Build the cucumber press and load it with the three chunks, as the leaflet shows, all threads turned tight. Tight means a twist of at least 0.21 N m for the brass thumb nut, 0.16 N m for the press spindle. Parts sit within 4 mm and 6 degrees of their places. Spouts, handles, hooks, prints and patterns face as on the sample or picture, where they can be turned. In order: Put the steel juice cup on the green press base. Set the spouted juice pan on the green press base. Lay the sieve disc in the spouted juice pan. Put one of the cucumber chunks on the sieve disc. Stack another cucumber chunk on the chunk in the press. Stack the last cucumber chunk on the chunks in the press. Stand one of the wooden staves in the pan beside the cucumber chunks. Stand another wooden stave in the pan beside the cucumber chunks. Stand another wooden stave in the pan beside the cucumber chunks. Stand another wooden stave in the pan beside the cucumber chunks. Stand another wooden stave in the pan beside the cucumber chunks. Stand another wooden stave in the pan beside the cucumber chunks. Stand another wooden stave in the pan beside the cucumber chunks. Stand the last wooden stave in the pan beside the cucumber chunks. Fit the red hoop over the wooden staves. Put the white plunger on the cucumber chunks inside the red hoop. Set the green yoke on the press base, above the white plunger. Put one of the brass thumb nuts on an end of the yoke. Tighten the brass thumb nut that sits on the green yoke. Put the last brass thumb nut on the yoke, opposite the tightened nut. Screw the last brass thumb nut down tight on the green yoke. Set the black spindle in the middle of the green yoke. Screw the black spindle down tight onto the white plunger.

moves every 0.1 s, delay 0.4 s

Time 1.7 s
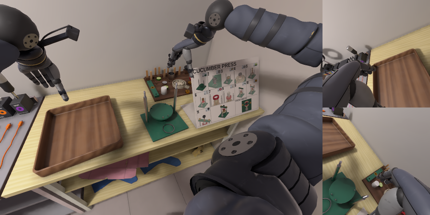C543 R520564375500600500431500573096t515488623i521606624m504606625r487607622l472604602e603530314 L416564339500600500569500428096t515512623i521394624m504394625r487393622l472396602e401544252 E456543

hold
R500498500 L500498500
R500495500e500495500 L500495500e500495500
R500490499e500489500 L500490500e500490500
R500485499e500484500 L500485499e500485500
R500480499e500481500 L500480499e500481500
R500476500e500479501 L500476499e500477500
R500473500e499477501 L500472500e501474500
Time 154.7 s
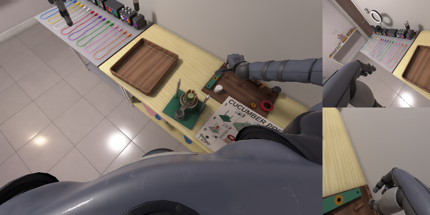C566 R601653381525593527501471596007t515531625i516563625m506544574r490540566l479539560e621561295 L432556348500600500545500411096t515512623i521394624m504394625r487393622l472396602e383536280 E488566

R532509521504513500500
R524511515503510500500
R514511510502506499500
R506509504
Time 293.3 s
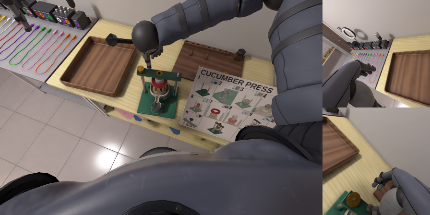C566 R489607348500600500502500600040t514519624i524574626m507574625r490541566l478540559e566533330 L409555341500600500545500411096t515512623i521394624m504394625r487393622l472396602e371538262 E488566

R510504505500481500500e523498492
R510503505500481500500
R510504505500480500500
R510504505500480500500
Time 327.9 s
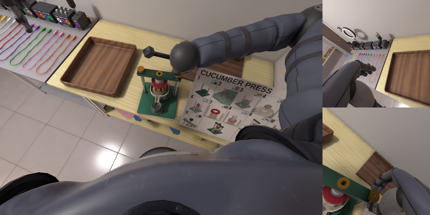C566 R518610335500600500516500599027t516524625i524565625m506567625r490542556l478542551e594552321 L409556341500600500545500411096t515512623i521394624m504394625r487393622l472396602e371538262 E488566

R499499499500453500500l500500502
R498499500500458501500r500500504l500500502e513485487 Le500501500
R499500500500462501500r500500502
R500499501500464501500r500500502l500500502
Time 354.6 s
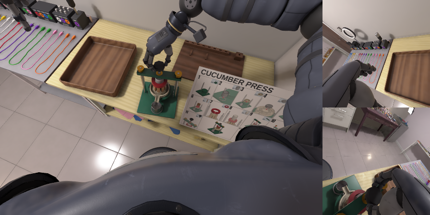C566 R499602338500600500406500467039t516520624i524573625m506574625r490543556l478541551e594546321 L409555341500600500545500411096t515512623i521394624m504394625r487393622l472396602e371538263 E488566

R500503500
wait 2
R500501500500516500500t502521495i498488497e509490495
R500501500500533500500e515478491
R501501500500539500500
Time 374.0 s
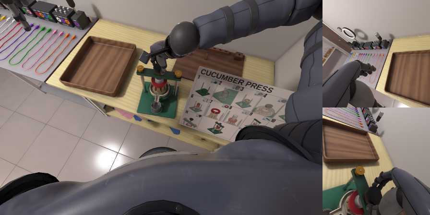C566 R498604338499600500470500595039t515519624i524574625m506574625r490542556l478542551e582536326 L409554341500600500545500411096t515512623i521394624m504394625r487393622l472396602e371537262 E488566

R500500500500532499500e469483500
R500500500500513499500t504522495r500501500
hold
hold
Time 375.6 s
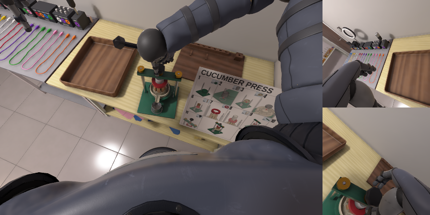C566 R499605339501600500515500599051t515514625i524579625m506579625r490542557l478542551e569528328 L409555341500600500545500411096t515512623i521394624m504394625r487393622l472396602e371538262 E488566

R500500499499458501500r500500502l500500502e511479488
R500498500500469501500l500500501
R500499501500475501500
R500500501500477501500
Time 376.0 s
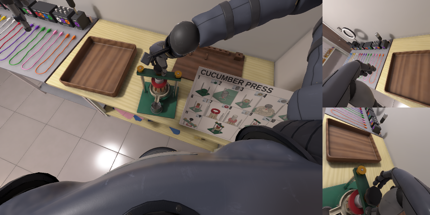C566 R498605338501600500432501573052t515513625i524580625m506580625r490540564l479540558e590525320 L409555341500600500545500411096t515512623i521394624m504394625r487393622l472396602e371538262 E488566

R500500501500477500500e505512502
R500500501500474500500e513535505
R500500500500471500500e513547506
R501500500500469500500e507547506
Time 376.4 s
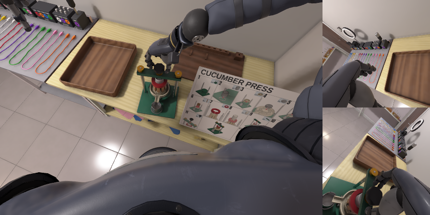C566 R499605338500600500406500535052t515513625i524580625m506580625r490540566l479539560e590518318 L409555341500600500545500411096t515512623i521394624m504394625r487393622l472396602e371538262 E488566

R500500499500466500500e499545507
R500500499500457500500
R500501499500448500500
R499500500500444500500
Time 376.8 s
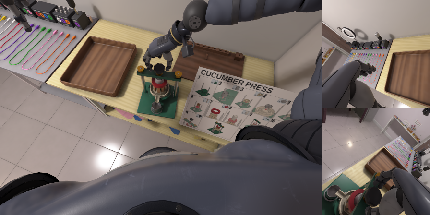C566 R498605339500600500400500503052t515513625i524580625m506580625r490540566l479539560e594530320 L409555341500600500545500411096t515512623i521394624m504394625r487393622l472396602e371538262 E488566

R499500500500443500500t500506499i500494500m500495500e453505517
R500500500500443500500t500504499i500496500
R500499500501450499500t500507499m500497500r500500499l500500499
R500499500501471499500t500514498i499494499m500495499r500500497l500500497
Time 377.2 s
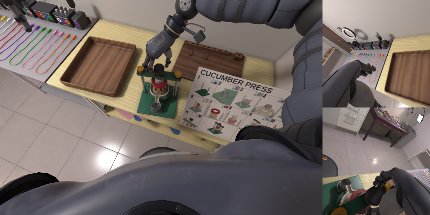C566 R498605338500600500422500437052t515513625i524580625m506580625r490540566l479539560e584547326 L409555341500600500545500411096t515512623i521394624m504394625r487393622l472396602e370538262 E488566

R500500500501491499500t501521496i499491498m500492498l501500497
R501501499501500499500t501520496r500500497
R501500499501502499500t501521496i499489499m500492498r500500497l501501498
R501500499501502499500m500492498l500500498
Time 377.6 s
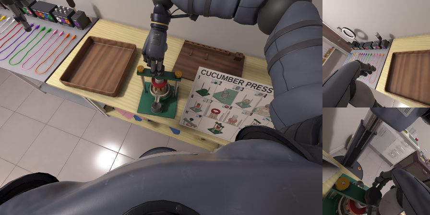C566 R498605338499600500486500401043t516517624i524575625m506575625r490540565l479539559e568548330 L409555341500600500545500411096t515512623i521394624m504394625r487393622l472396602e371538262 E488566

R500500499501509499500r500500497l500500498e507496499
R501501499501529499500t502522495l500500498
R501501499501547500500r500501497l500501498e540497491
R501501500500555500500
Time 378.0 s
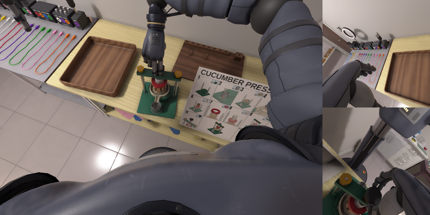C566 R498605338499600500487500401039t515519624i523574625m506573624r490540561l479540556e567548330 L409555341500600500545500411096t515512623i521394624m504394625r487393622l472396602e371538262 E488566

R501501500500556500500i499491498l500501498e547492484
R500501500501556500500r499501499
R500501500501553500500e534478483
R500501499501545501500e521472487
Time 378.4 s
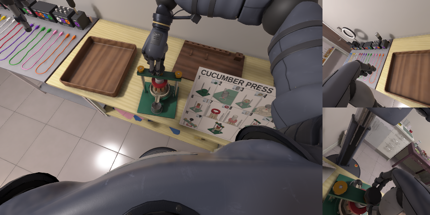C566 R498605338500600500443500418039t515519624i524573626m506573624r491540558l479540553e581547327 L409555341500600500545500411096t515512623i521394624m504394625r487393622l472396602e371538262 E488566

R500501500500537501500t504521495i499490498r500501499l500501499
R500501500500533500500
R499501500500531500500e497475497
R499501499500530500500
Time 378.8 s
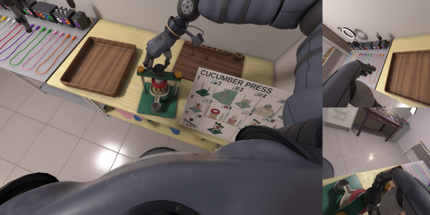C566 R498605339501600500404501473039t514519624i524574625m506573625r490541557l478541552e593542322 L409555341500600500545500411096t515512623i521394624m504394625r487393622l472396602e370538262 E488566

R500501499500530500500
R500501499500530500500
R500501499500536499500e490507507
R499501500500543499500
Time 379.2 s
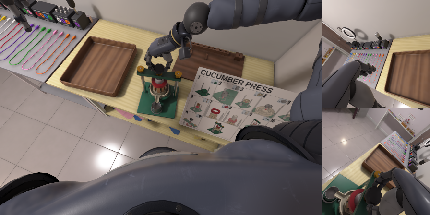C566 R498605339500600500403500524039t515519624i524574625m506573625r490542556l478542551e596531319 L409555341500600500545500411096t515512623i521394624m504394625r487393622l472396602e371538262 E488566

R499501500500548500500e470507516
R499501500500553500500
R499501501500556499500t505521495r500501500e449505520
R499501501500557499500e444505517
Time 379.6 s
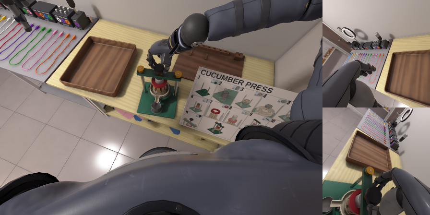C566 R498605338500600500429500570039t515520624i524574625m506574625r490542556l478542551e592532321 L409555341500600500545500411096t515512623i521394624m504394625r487393622l472396602e370538262 E488566

R499501501500557499500
R500501500500557499500e448502508
R500501501500546499500e457491503
R499500501500525498500
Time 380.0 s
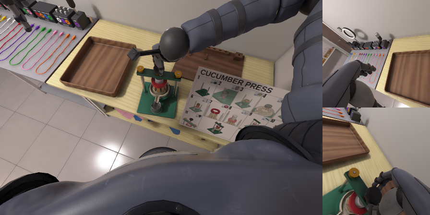C566 R498606338499600499498500600039t515519624i524574625m506573624r490543556l478542551e573534329 L409555341500600500545501411096t515512623i521394624m504394625r487393622l472396602e370538262 E488566

R500500501
hold
hold
Rt502512498i499494499m500496499
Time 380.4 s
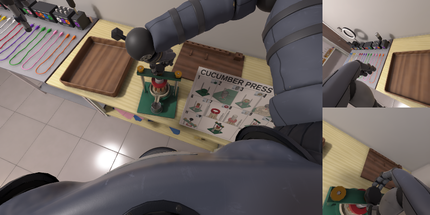C566 R499606338499600501560500580039t516519624i524574625m506573624r490543556l478542551e559534331 L409555341500600500545500411096t515512623i521394624m504394625r487393622l472396602e371538262 E488566

R500501501500499500500t500501500i500499500m500499500
R500501501500498500500t500499500i500501500m500501500
R500500501499494500500t500498500i500503500m500503500
R500500501499476499500t500497500i500504500m500504500e514490497
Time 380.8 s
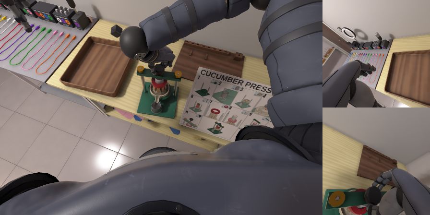C566 R499606338500600500565500576039t516519624i524574625m506573625r490543556l478542551e557533331 L409555341500600500545500411096t515512623i521394624m504394625r487393622l472396602e371538263 E488566

R500500501500456499500t500496500i500505500m500505500r500499502l500499501
R500500500500446500500i500503500r500497503l500498504
R501499499500445500500r500498506l501497504e549492489
R501499499500445500500l501499505
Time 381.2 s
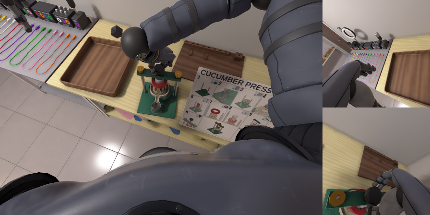C566 R499606338500600500559500581044t516516624i524576625m506576625r490543556l478542551e560532330 L409555341500600500545500411096t515512623i521394624m504394625r487393622l472396602e371538262 E488566

R500500499500445500500t499500500r500500503e550496483
R500500500500448501500r500500502l500500503
R500500500499451501500r500500502l500499502e530492484
R500500500499459500500r500500502l500500502e513484489
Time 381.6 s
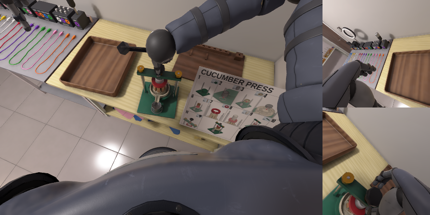C566 R498605339500600500496500600051t516513624i524580625m506580625r490540560l478540554e574528327 L409555341500600500545500411096t515512623i521394624m504394625r487393622l472396602e371538262 E488566

R500499501500468501500r500500502e502479492
R499499501500474501500r500500502
R499499501500477500500e497490498
R500499501500476500500e504509501
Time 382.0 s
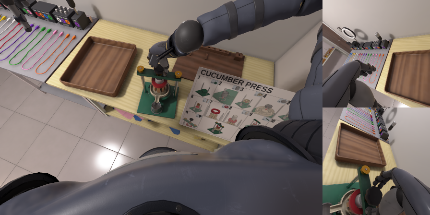C566 R498606338501600500423501564052t515513624i524580625m506580625r490540564l478539558e591524319 L409555341500600500545500411096t515512623i521394624m504394625r487393622l472396602e370538262 E488566

R500500500500474500500e512530504
R501501500500473500500e513542505
R501501500500472500500e509544505
R500500499500469501500e501545506
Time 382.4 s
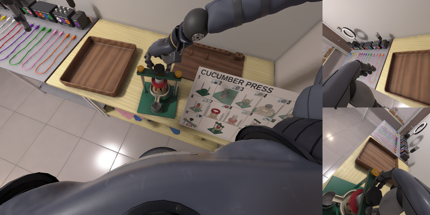C566 R498605338501600500405501531052t515513624i524580625m506580625r490540566l478539559e591521319 L409555341500600500545500411096t515512623i521394624m504394625r487393622l472396602e371538262 E488566

R500500499500460500500
R500500500500451500500
R499500500500446500500
R499500500500445500500t500504500i500496500m501497500e456511517
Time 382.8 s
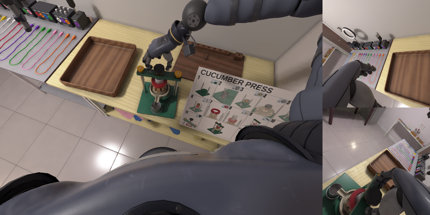C566 R498606338501600500400501497052t515513624i524580625m506580625r490540566l478539559e594534320 L409555341500600500545500411096t515512623i521394624m504394625r487393622l472396602e370538262 E488566

R500500499500444500500t500511500i500489500m501490500
R500500499500448500500t501506500i500497500m500498500r500500499e454498512
R500500500501468499500t500499500i500498500m500499500r499500500
R500500500t500506499i499497499m500498500
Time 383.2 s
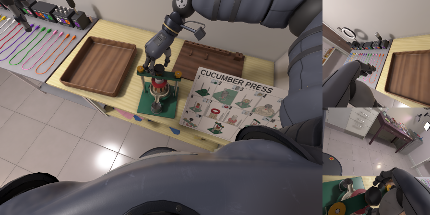C566 R498606338500600500423500436052t515513624i524580625m506580625r490540566l478539559e585546325 L409555341500600500545500411096t515512623i521394624m504394625r487393622l472396602e371538262 E488566

R501500500501499499500t500514498i499492499m500493499r500500498l501500498
Rt501522496i499488498m499490498r501500497
R501500500500502500500t502522495l501501497
R501500500500506500500t502519496m500492498r500500497
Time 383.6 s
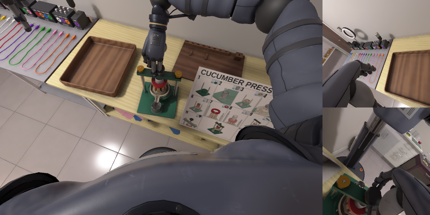C566 R498605338499600499480499402044t516516625i524575626m506575625r490540566l478539559e569547330 L409555341500600500545500411096t515512623i521394624m504394625r487393622l472396602e371538262 E488566

R501501500500524500500t502515497i499491498m500494498r500500497l500500498
R501501500501543500500r500500497l500500498
R501501500501553500500t503517497i499490498m500493498r500500497l500500498e547496486
R501501500500555500500t503519496i498489498l500501498
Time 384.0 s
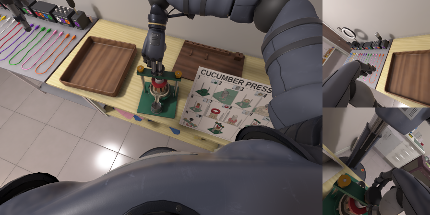C566 R498605338500600500479500402039t514519624i524573625m506573625r490540563l479540556e570547330 L409555341500600500545500411096t515512623i521394624m504394625r487393622l472396602e371538262 E488566

R501501500500555500500t504521496i498488498m500491498r500501497l500501498e542486482
R500501500500553501500t505522495l500501498e531476484
R501501500500545501500l500501498
R501500499500537501500r499501499
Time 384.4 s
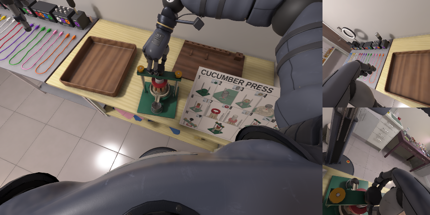C566 R498606338500600501434501425039t514519624i524573625m506572625r490540560l479540554e582547327 L409555341500600500545500411096t515512623i521394624m504394625r487393622l472396602e371538262 E488566

R500501499500532500500e505474494
R500501499500531500500
R500501498500530499500t503522495i499487497m500491497r500502499e495480499
R500501498500529499500
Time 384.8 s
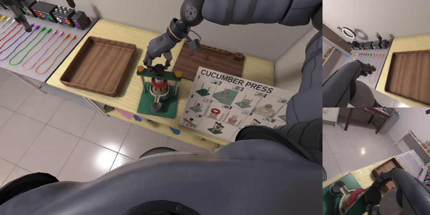C566 R498606339500600500400500496039t515519624i524573626m506572625r491541557l478542551e596536320 L409555341500600500545500411096t515512623i521394624m504394625r487393622l472396602e371538262 E488566

R500501499500529500500
R500501499500533500500
R500501499501541500500e483508511
R500501499501548499500
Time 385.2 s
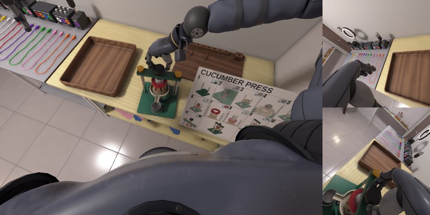C566 R498606339500600500408500539039t514519624i524573626m506572625r490543556l478542551e595529319 L409555341500600500545500411096t515512623i521394624m504394625r487393622l472396602e371538262 E488566

R499501499500552499500e459505519
R499501500500554500500t505522495i498487497
R499501500501556500500e446506517
R499500500500556499500
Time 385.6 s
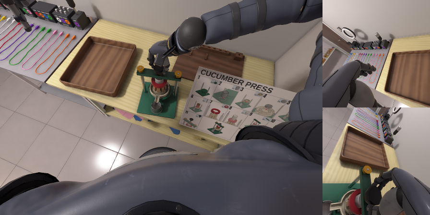C566 R498606339500600500441500580039t514519624i524573625m506572625r490543556l478542551e589533323 L409555341500600500545500411096t515512623i521394624m504394625r487393622l472396602e370538262 E488566

R499501500500556499500e448504509
R499501500500549499500e455493504
R499500500500529499500e470489500
R499500500500510499500
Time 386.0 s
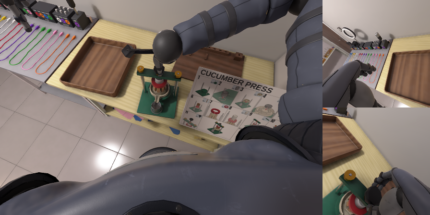C566 R499606339499600500505500600039t515519624i524573625m506572625r490543556l478542551e574535328 L409555341500600500545500411096t515512623i521394624m504394625r487393622l472396602e370538262 E488566

hold
hold
R499500501500499500500t503515497i498492498m500494498
R499500501500498500500t501504500i500498500m500499500
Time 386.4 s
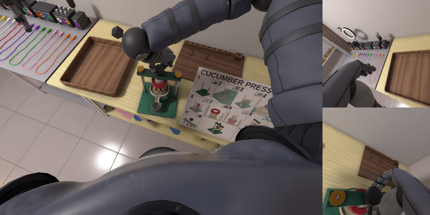C566 R499606338500600500565500576039t515519624i524573625m506572625r490543556l478542551e557533331 L409555341500600500545500411096t515512623i521394624m504394625r487393622l472396602e371538262 E488566

R499500501500498500500t500499500i500501500m500501500
R499500501500494500500t500498500i500502500m500502500
R499500501500476500500t500497500i500503500m500503500
R500500500500458500500t500495500i500505500m500505500r500499501l500500501e529489495
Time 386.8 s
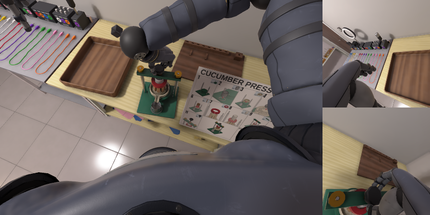C566 R499606338500600500565500576039t515519624i524573625m506572625r490543556l478542551e557533330 L409555341500600500545500411096t515512623i521394624m504394625r487393622l472396602e371538262 E488566

R501500499500448500500t500496500i500505500m500505500r500498503l501498503
R501499499500446500500t500498500i500503500r500497505l501497504e547491489
R501500500500446500500m501502500r500498506l500499503
R500500500500446500500t500501500l500499502e549498484
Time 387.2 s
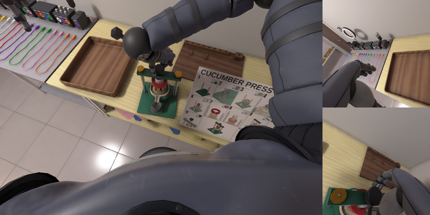C566 R499606339500600500545500589046t515515624i524576625m506576625r490543556l478542551e564531329 L409555341500600500545500411096t515512623i521394624m504394625r487393622l472396602e371538262 E488566

R500500500500449501500l500500502e542496483
R500500500500452501500r500500502
R500500500500460501500r500500502l500500502e517488488
R500499500500469501500r500500502e503480492
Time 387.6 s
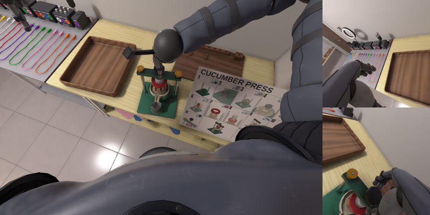C566 R498606338501600500469501595053t515512624i524580625m506580625r490540562l478540555e583528324 L409555341500600500545500411096t515512623i521394624m504394625r487393622l472396602e370538262 E488566

R499499500499475501500r500500502l501500502
R499499501500477500500
R500500501500478500500e498496499
R500500501500477500500l500500501e508517502
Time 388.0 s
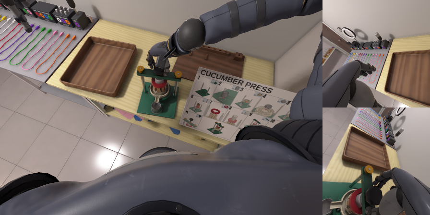C566 R498607338501600500418500557052t515513624i524580625m507580625r490540564l478539557e591523319 L409555341500600500545500411096t515512623i521394624m504394625r487393622l472396602e370538262 E488566

R500500500500476500500e514535504
R501500500500475500500e514541504
R501500500500475500500e508540504
R500500500500468500500e501544506
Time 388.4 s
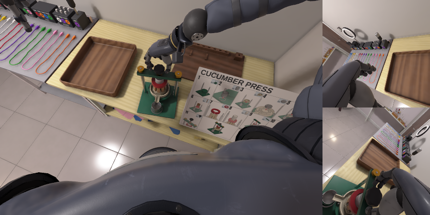C566 R498606338500600500404500526052t515513624i524580625m507580625r490540566l479539559e591521319 L409555341500600500545500411096t515512623i521394624m504394625r487393622l472396602e371538262 E488566

R500500499500457500500
R500501499500450500500
R499500500500447500500
R499500500500446500500t500509500i500491500m500492500e455508517
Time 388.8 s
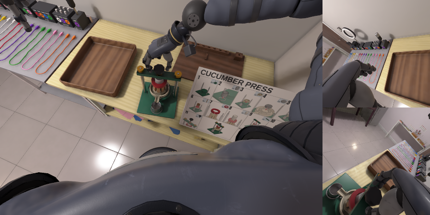C566 R498606338500600500400500496052t515513624i524580625m507580625r490540566l479539559e594534320 L409555341500600500545500411096t515512623i521394624m504394625r487393622l472396602e370538262 E488566

R500500499500445500500t500503500i500499500m500499500
R500500499500457500500t500509499i499496499m500496499r500500498l500500499
R500500500t501516497i499494499m499494499r500500497l500500497
Rt501522495i499490498m499491498r500500497l501500497
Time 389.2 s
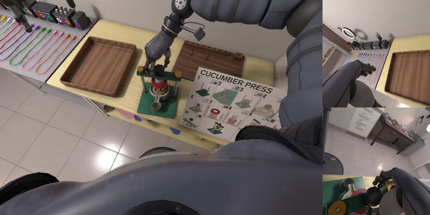C566 R498607338500600500425500434052t515513624i524580625m507580625r490540566l479539559e585547326 L409555341500600500545500411096t515512623i521394624m504394625r487393622l472396602e370538262 E488566

Rr500500497
R500500498501501499500t501522495i499489498m500491498r500500497l501501498
R500500498501502499500t501521495r500500497l500500498
R500500499501514499500r500500497l500500498e512495497 Le500501500
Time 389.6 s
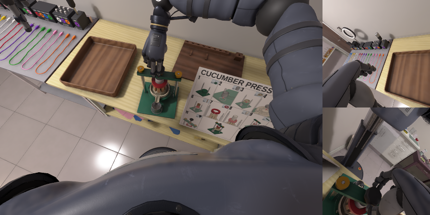C566 R498606338499600499473499404040t516519624i523574625m506574625r490540564l478539557e571549330 L409555341500600500545500411096t515512623i521394624m504394625r487393622l472396602e371538262 E488566

R500500499501534499500r500500497l500500498
R500500499501549500500e543493488
R501500500501554500500t502522495r500501498l500501498
R500500500501553500500
